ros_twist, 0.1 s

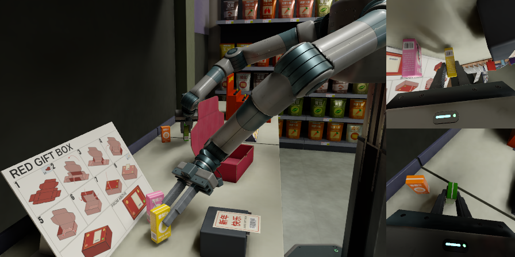R 722 -388 68, 11 -67 -73, -99 -16 -1, 29. L 753 461 68, 59 60 -53, -71 70 0, 29. Base. Camera 663 1136 499, 1 -96 -27, -100 -1 -1

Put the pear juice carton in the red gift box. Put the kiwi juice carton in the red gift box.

right_twist: {linear: {x: 0.002, y: 0.002, z: 0.100}, angular: {x: 0.00, y: 0.00, z: 0.00}}
right_gripper: {position: 0.023}
left_twist: {linear: {x: -0.007, y: -0.001, z: 0.098}, angular: {x: 0.00, y: 0.00, z: 0.00}}
left_gripper: {position: 0.023}
cmd_vel: {linear: {x: 0.000, y: 0.000}, angular: {z: 0.00}}
